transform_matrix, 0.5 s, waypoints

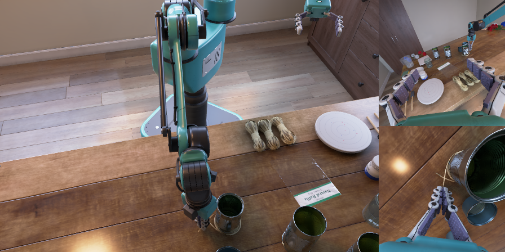R 489 -748 41, 7 6 -100, 99 -15 7, 1. L 540 -60 324, 39 -90 -17, -92 -39 -3, 116. Camera 675 -1116 928, -35 56 -75, 85 53 0
right matrix: 0.142 0.987 0.075 0.489 0.988 -0.146 0.056 -0.748 0.066 0.066 -0.996 0.041; gripper: 0.001
left matrix: 0.037 -0.921 0.388 0.540 -0.174 -0.389 -0.905 -0.060 0.984 -0.034 -0.175 0.324; gripper: 0.116

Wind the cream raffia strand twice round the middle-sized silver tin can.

right matrix: -0.254 0.961 0.106 0.517 0.966 0.247 0.073 -0.752 0.044 0.121 -0.992 0.023; gripper: 0.000
left matrix: 0.036 -0.921 0.388 0.540 -0.173 -0.389 -0.905 -0.060 0.984 -0.034 -0.173 0.324
